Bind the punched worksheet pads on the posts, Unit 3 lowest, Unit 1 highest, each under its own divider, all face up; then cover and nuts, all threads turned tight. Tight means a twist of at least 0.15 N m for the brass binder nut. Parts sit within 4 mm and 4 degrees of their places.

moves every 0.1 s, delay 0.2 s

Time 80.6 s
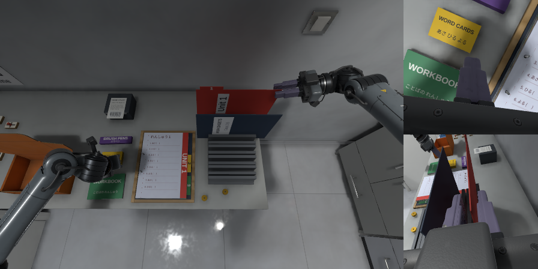C566 R564634350403526500500499600020e616582268 L412686301483592535596507527000e378623216 E500566

hold
hold
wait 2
R500495500
R500489500
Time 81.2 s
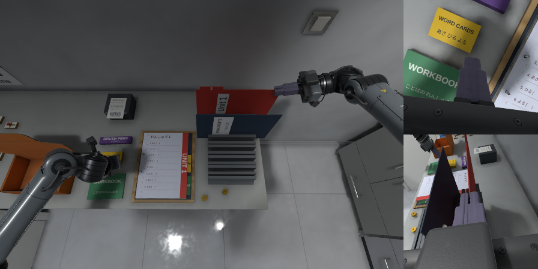C566 R564634350403526500500499600001e616582268 L412686301483592535596507527000e378623216 E500566

R501479500
R501471500
R500462500
R498455500499501501500
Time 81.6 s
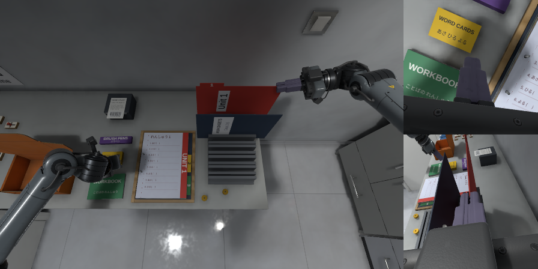C566 R564627350403526500500499600001e618578267 L412686301483592535596507527000e379623216 E500566

R490452499498502505500
R481453497497504510500
R473458495496506513500e517507483
R469463494495507514500e514514481
